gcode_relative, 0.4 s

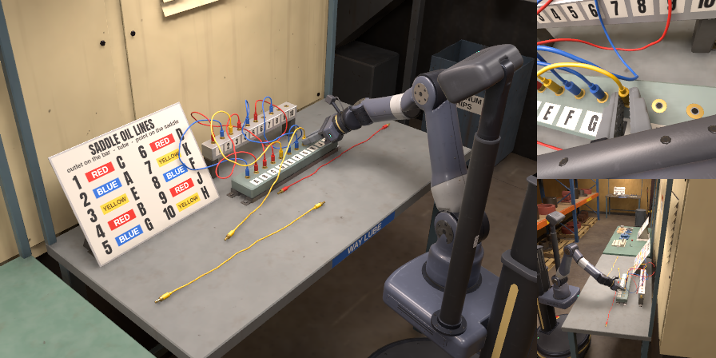R 655 48 930, 66 48 -58, 59 -81 -1, 10. Base. Camera -729 1205 1937, 68 -49 -54, -59 -81 0

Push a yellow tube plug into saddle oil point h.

G91 G1 X-3.3 Y-1.7 Z1.4 A0.3 B0.1 C0.0 S25.5
